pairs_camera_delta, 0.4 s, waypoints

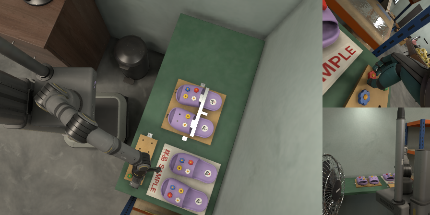R -111 357 1169, 1 15 99, -43 89 -14, 22, tips 13 22 104, 18 61 105, 3 52 105. Base. Camera 1236, 0 -15 -99

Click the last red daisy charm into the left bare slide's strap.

position x=+0 y=-3 z=-14 rotation rx=-0.1 ry=-0.2 rz=+0.1 grip=-19 thumb thumb_x=+0 thumb_y=+11 thumb_z=-2 index index_x=+0 index_y=-6 index_z=-1 middle middle_x=+0 middle_y=-6 middle_z=-1
